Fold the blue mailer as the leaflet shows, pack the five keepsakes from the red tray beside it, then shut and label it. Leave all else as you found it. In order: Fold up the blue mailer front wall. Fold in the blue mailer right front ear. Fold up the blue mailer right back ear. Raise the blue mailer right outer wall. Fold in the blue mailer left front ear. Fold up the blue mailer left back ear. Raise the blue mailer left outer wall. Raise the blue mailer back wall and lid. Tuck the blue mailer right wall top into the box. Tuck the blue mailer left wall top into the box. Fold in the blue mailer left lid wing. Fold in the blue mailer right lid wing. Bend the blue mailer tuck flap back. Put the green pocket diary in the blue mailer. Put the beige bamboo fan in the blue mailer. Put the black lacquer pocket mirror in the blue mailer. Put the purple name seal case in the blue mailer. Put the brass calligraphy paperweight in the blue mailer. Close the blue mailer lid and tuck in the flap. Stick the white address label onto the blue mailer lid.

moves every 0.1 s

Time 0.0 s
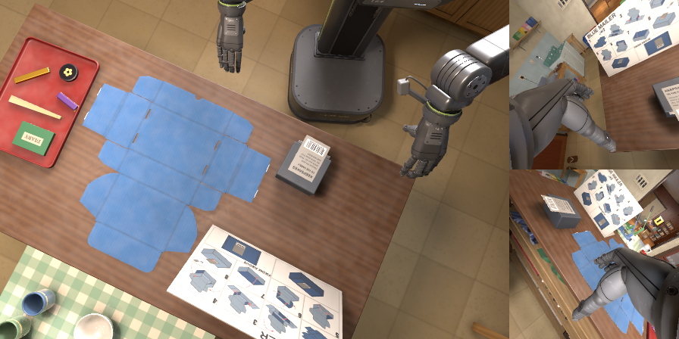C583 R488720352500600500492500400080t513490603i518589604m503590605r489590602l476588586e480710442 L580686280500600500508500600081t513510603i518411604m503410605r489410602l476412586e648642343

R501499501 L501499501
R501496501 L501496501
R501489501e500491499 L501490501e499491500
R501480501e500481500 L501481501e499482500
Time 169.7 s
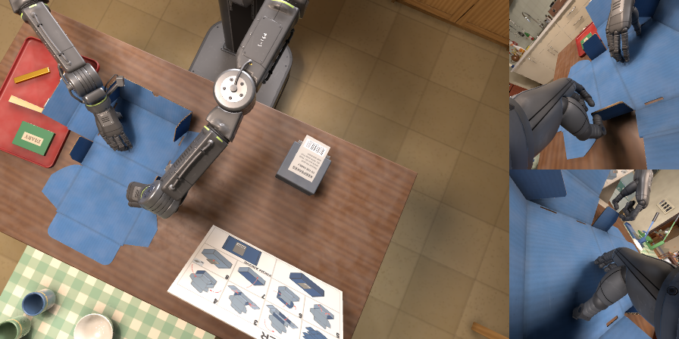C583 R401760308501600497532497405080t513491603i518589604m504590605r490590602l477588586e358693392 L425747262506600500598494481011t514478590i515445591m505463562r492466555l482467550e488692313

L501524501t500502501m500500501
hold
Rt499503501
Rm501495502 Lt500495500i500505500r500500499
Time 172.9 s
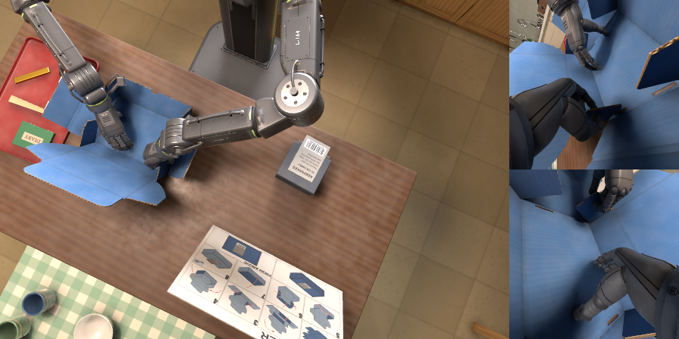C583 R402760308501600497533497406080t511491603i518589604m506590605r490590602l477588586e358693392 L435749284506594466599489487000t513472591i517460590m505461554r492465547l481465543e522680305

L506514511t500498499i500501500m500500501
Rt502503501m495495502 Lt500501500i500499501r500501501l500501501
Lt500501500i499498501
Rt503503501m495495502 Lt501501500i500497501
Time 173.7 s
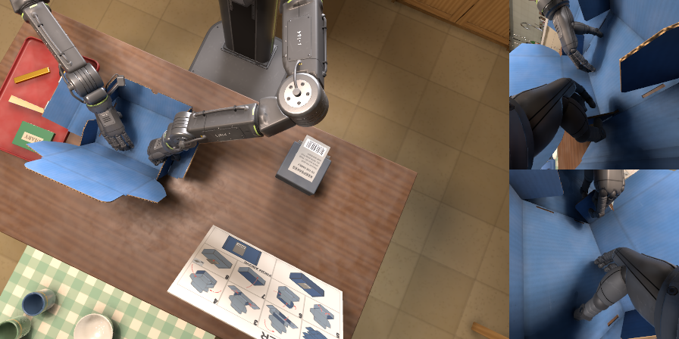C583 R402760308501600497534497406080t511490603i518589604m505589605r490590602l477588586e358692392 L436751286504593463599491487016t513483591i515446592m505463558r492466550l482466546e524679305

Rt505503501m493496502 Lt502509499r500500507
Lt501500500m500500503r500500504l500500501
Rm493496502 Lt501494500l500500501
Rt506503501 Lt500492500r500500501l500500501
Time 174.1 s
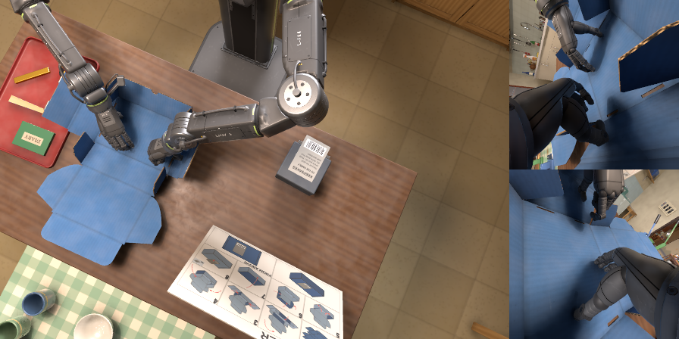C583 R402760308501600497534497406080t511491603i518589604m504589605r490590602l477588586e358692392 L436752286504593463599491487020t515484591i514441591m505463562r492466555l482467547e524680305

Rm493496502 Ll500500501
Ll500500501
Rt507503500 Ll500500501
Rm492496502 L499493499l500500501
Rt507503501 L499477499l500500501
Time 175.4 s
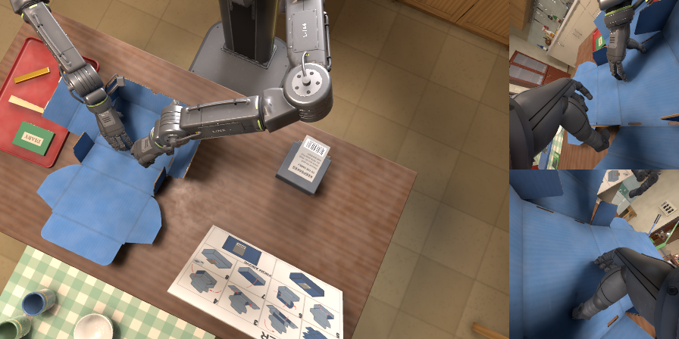C583 R402760308501600497534497406080t513491603i518589604m502590605r490590602l477588586e358692392 L432730284503598482599500516042t513498598i512424599m505463562r492466556l482467550e526670306

Rm496495502 L492479495512480506500
L492479495512480507500
Rt504502500 L493483496510483506500
L495489497
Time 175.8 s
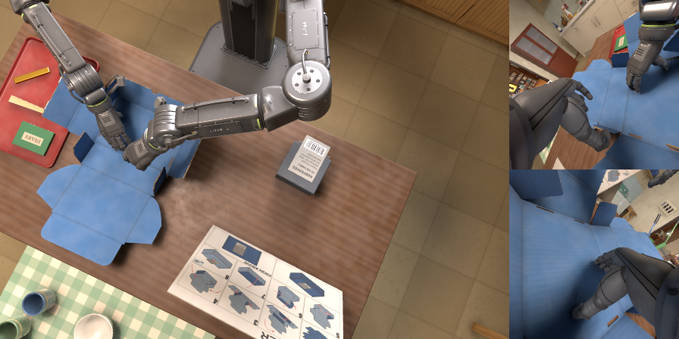C583 R402760308501600497534497406080t513491603i518589604m502590605r490590602l477588586e358692392 L430723284498600496592503539042t513498599i513424599m505463562r492466556l482467550e525669306

Rm497495502
L499499499501499500500
hold
hold
hold
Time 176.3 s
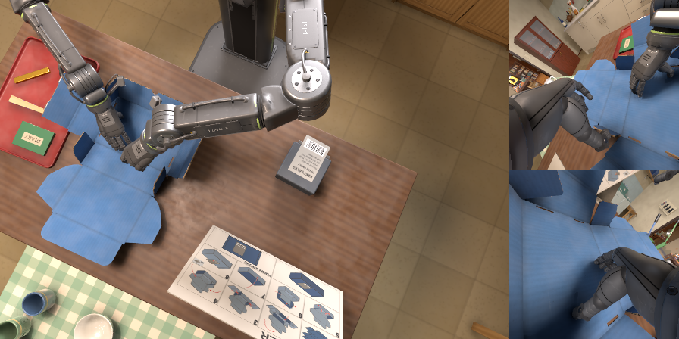C583 R402760308501600498534497406080t514491602i518589604m503590605r490590602l477588586e358692392 L429721283497600499591503542042t513498599i513424599m505463562r492466556l482467550e525668306

Rm497494502
hold
Rt503502501m498494503
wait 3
Rt502503500
hold
hold
Rt502503501m498494502
hold
Rt501503501
Rm498494502
hold
hold
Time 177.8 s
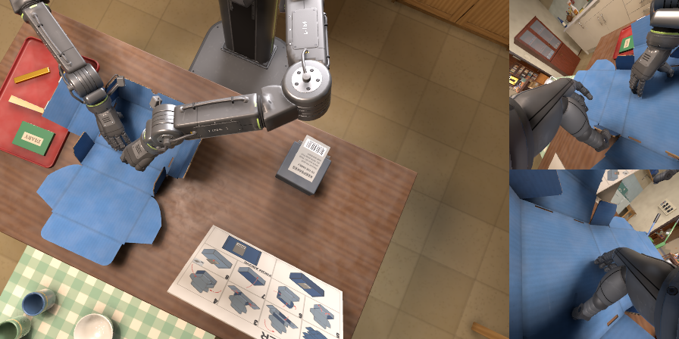C583 R402760308501600497533497406080t514491603i518589604m503590605r490590602l477588586e358692392 L429721283497600499591503542042t513498599i513424599m505463562r492466556l482467550e525668306

hold
hold
Rt500504501
Rm498493503
hold
hold
hold
Rt500503500
hold
Rt499504500
Rt499504501
hold
Rm499492502
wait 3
Lt500501500i500498500m500500501
Rt498504500 Lt500510502i501488499m499496512r500500506l500501502
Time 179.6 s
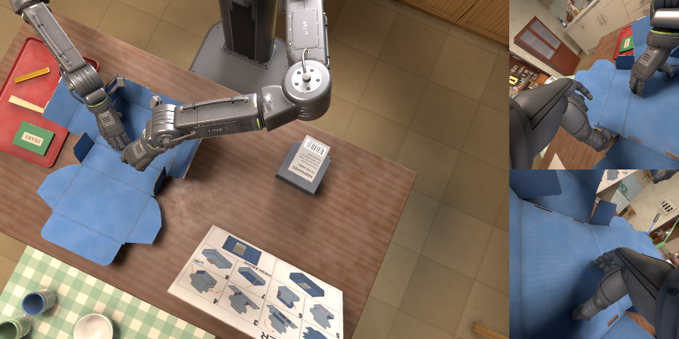C583 R402760308501600497533497406080t514490603i518589604m503590605r490590602l477588586e358692392 L429721283497600499591503542042t513498599i512423599m505463562r492466556l482467550e525668306

Lt500522499i503477495m498474531r498490527l500501514
Rt498504501 Lt500528493i505473492m498449532r496459540l497481535
Rt498504501 Lt500524488i504478491m499438517r495429527l493444531
Lt500513490m500448498r499434506l489430507
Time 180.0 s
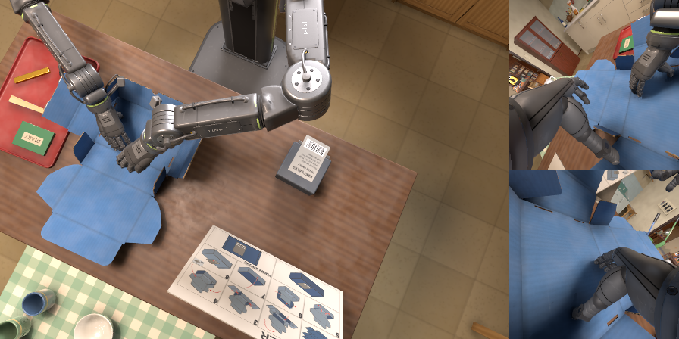C583 R402760308501600497533497406080t513490602i518589604m503590605r490590602l477588586e358693392 L429721283497600499591503542081t513526594i517395592m503418598r488431598l480450586e525668306

Lr502460491l494448488
Rm498492503 Lt500501498r502485492l500479486
Ll502493493
Lm500499500l500496495
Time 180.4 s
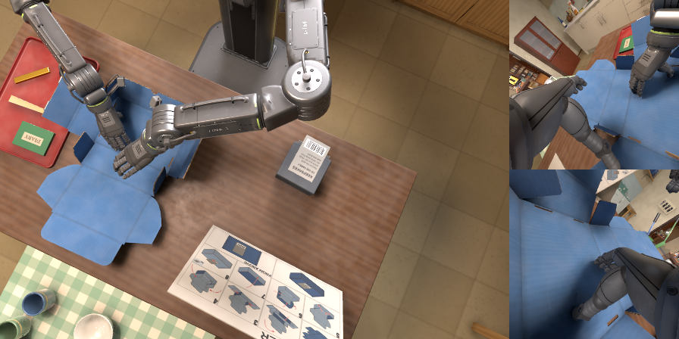C583 R402760308501600497533497406080t513490602i518589604m503590605r490590602l477588586e358692392 L429721283497600499591503542081t513531589i517390590m503390591r489390588l475397573e525668306

Rt497504500 Ll499497496
hold
hold
Rm499491503
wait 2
Rt497504501
L500501499500499500500
Rm499490503 L502502500502492502500e502495501
L503504502504485504500
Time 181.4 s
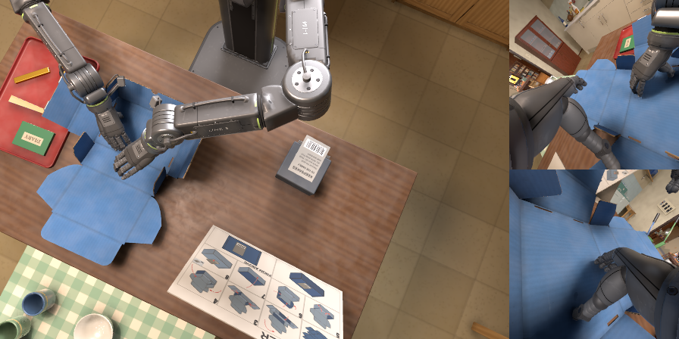C583 R402760308501600497533497406080t513490602i518589604m503590605r490590602l477588586e358693392 L429721283496600499589504545081t513531589i517390590m503389591r489389588l474396571e525668306

L505505503505480505500
L505505504506478506500
L505505503506478506500
L505505503506478506500
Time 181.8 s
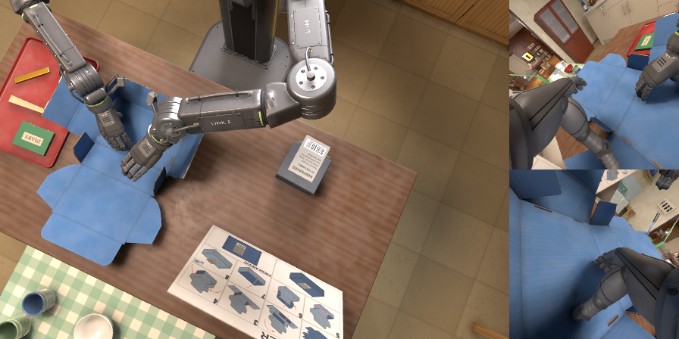C583 R402760308501600497533497406080t513490602i518589604m503590605r490590602l477588586e358693392 L431723285489599504576506565081t513531589i517390590m503389591r489389588l474396571e527667306

L505505503506478506500
L505505504506477506500e503501500
L505505504506477505500
L505505503506477505500
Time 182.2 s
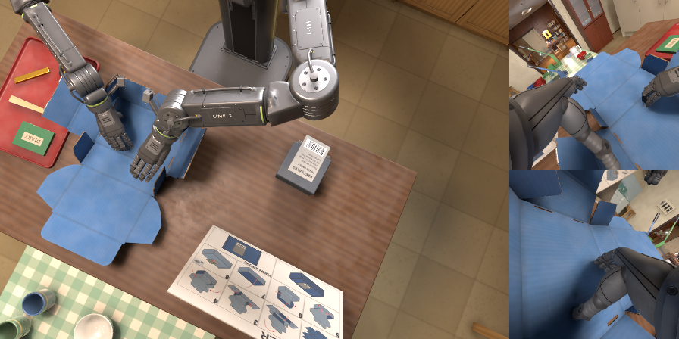C583 R402760308501600497533497406080t513490603i518589604m503590605r490590602l477588586e358693392 L433724286481598507555505583081t513531589i517390590m503389591r489389588l474396571e529668306

L504506503506478505500
Rt496504500 L503507502506478506500
L500509498506478506500
L495512494506477506500
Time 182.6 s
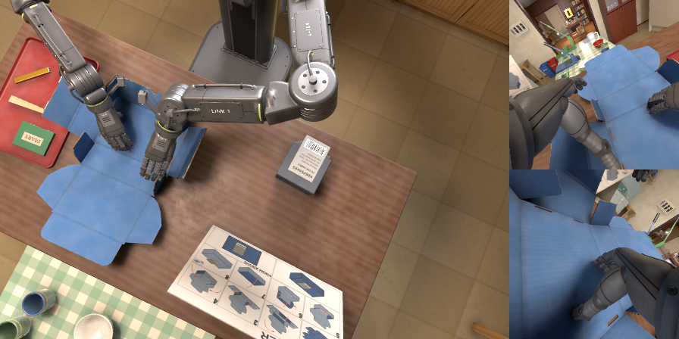C583 R402760308501600497533497406080t513491602i518589604m503590605r490590602l477588586e358693392 L434726287472596507531502595081t513531589i517390590m503389591r489389588l474396571e528671306

L489517489506477506500e479510498
L483521484506478506500
L479524480505478507500
L477525478505478507500
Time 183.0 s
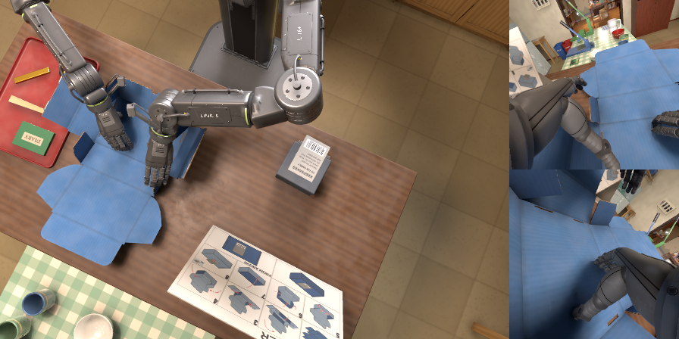C583 R402760308501600497533497406080t513491602i518589604m503590605r490590602l477588586e358693392 L429732282463593506505496600081t513531589i517390590m503389591r489389588l474395571e520675305

L476526477505477507500
Rm499489502 L477527478504478506500
L483531483503485504500
L490533489e483519503
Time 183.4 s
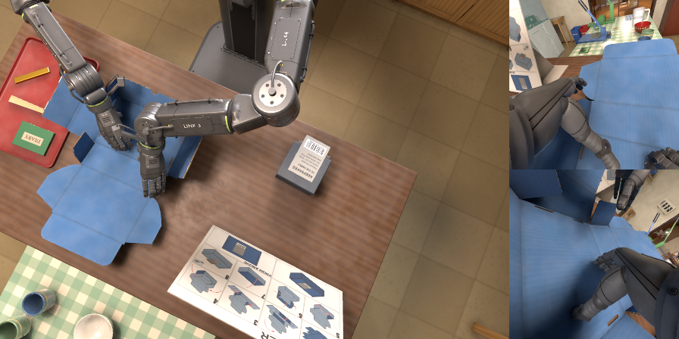C583 R402760308501600497533497406080t513491602i518589604m503590605r490590602l477588586e358693392 L422740276457590501482490598081t513531589i517390590m503389591r489389588l474395571e509683306

L497527497
Rm499489503 L501516504499499501500
L503509508
L504505509
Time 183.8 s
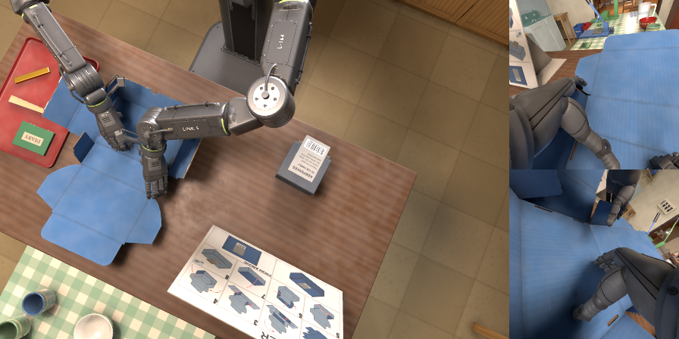C583 R402760308501600497533497406080t513491602i518589604m503590605r490590602l477588586e358693392 L421748275455589500478490597081t513531589i517390590m503389591r489389588l474395571e508687306

L504505509
L504504509
L504500511
L505494513
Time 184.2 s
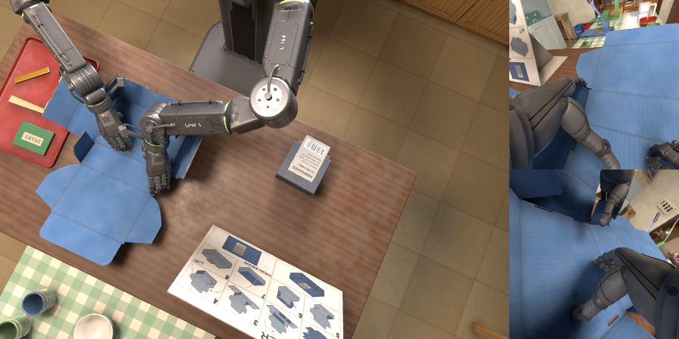C583 R402760308501600497533497406080t513491602i518589604m503590605r490590602l477588586e358693392 L423749279455589499478490597081t513531589i518390589m503389591r489389588l474395571e510687306

L506490516
L507489517e508489498
L507490518501501500500i499501501
L508492519
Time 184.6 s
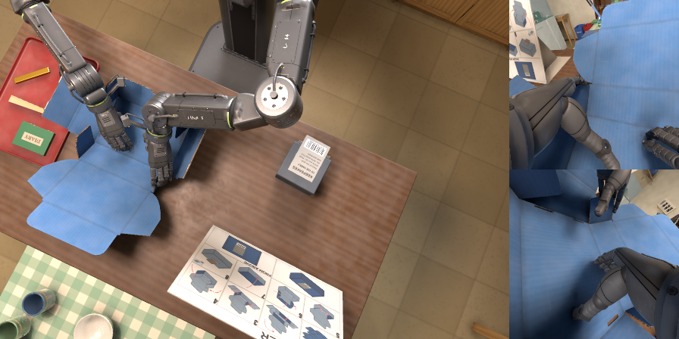C583 R402760308501600497533497406080t513491602i518589604m503590605r490590602l477588586e358693392 L425746284455589499479490597081t513531589i519389589m503389591r489389588l474395571e512684305

L508493520501502499500i498502502
L509495520501502499500
L509497520501503500500i497503502e509491499
Rm499488504 L510499520500503500500m501502500e506486500
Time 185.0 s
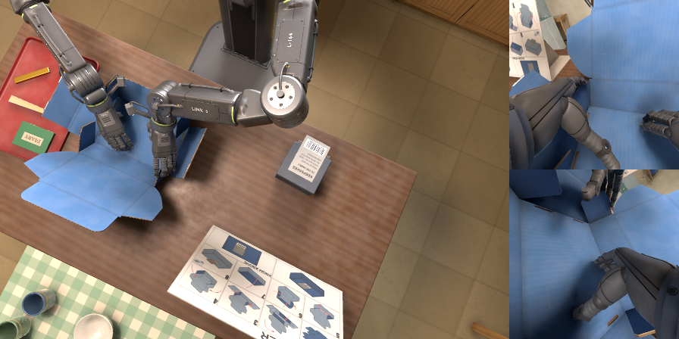C583 R402760308501600497533497406080t513491602i518589604m503590605r490590602l477588586e358692392 L428743291455589501481490598081t513531589i520389589m503388590r489389588l474395571e515682305

L510501520500503500500i495503502m501503501e505487500
L510504520501503499500e505492500
Rt497504501 L509505519501503499500i494504502
L509507518502503500500
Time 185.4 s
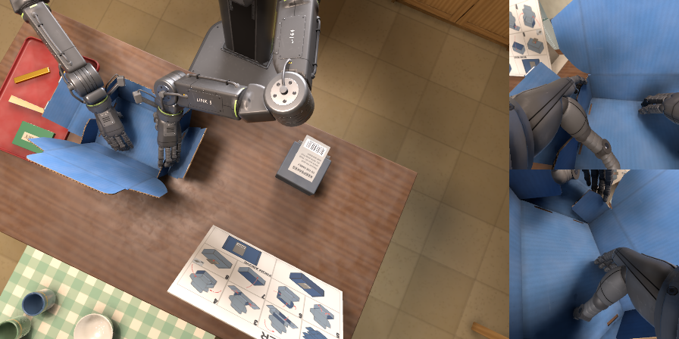C583 R402760308501600497533497406080t512491602i518589604m503590606r490590602l477588586e358692392 L432743298455589502485491598081t513531589i520388589m503389590r489389588l474395571e517679305

Rm499488502 L509508516i493505503
Rm499489502 L508509515502502500500i493506503
L505508510m502502502
Li493506504
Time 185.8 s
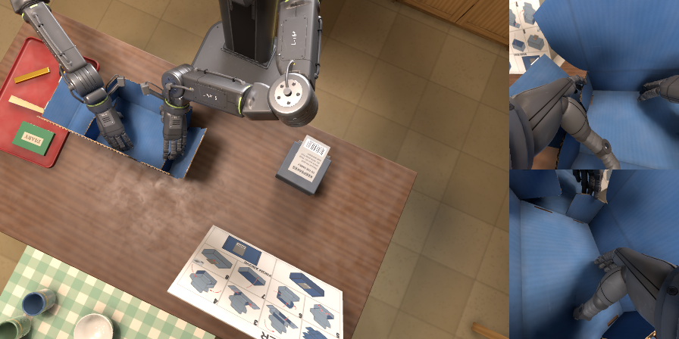C583 R402760308501600497533497406080t512491603i518589604m503590606r490590602l478587586e358692392 L434745303455589503488491599081t513531589i519388588m503389591r489389588l474395571e519680305

Rt498504500 Li493507504m502502501
Rm500489502l498502499 L499504500i492508505
Lm501503501
Rt499503501 Li492509505
Li492509506
Rl497502499 Li492510506
Lm500503501
Li491511506
